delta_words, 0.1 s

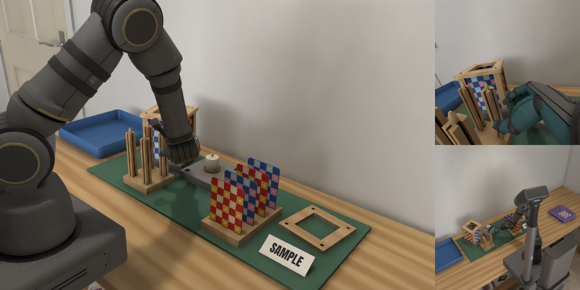R -117 445 936, -62 58 54, 66 0 75, 32, tips 13 17 105, 18 62 105, 3 62 105. Base. Camera 559, 1 41 91, 100 -3 0

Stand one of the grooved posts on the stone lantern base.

R left 9 down 10 away 10 tipaway 0 close 10t500506500i500496500m500495500 B500500500
